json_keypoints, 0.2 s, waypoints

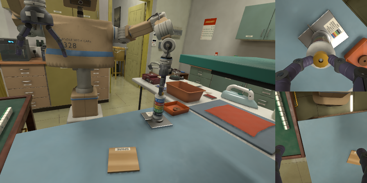R 436 -121 353, 0 0 -100, 0 100 0, 126, tips 0 -74 146, 0 74 147. L 463 394 181, 0 0 -100, -80 60 0, 23, tips 0 19 146, 0 -20 146. Base. Camera 1049 39 425, -88 33 -35, 32 94 8
{"right": {"points": [436.5, -121.0, 473.2, 436.5, -194.3, 353.4, 436.4, -48.2, 353.1], "thumb": [0.0, -74.4, 146.1], "index": [0.0, 73.6, 146.7]}, "left": {"points": [463.2, 394.4, 300.8, 445.6, 406.8, 180.8, 479.8, 381.5, 180.7], "thumb": [0.0, 19.3, 145.6], "index": [0.0, -19.8, 145.5]}, "base": [0.0, 0.0, 0.000]}

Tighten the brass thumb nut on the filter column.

{"right": {"points": [436.4, -121.0, 473.3, 436.4, -194.4, 353.4, 436.4, -48.3, 353.1]}, "left": {"points": [463.6, 393.8, 301.6, 456.9, 406.3, 181.6, 468.9, 381.0, 181.5], "thumb": [0.0, -5.4, 134.0], "index": [0.0, 14.4, 128.0]}, "base": [0.0, -0.1, 0.000]}
